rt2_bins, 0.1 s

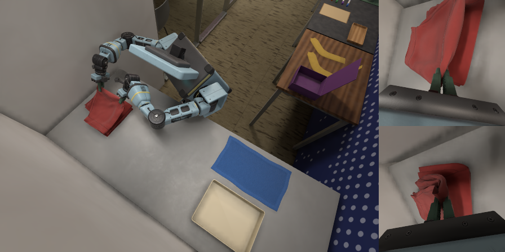R 633 -287 887, 44 26 -86, -77 -38 -51, 8. L 547 -115 894, 58 -7 -81, -77 -38 -52, 7. Base. Camera 521 668 1907, -25 -35 -90, -85 52 4

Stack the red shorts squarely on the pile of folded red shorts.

0 125 127 123 128 131 128 242 126 127 123 128 132 128 244 128 128 128
